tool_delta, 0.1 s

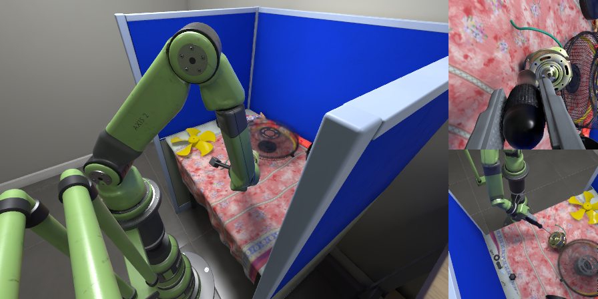R 46 496 467, -1 70 71, 10 -71 70, 31. Camera 646, 0 65 76, 100 0 0

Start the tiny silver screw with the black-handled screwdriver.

R499497501505499443470
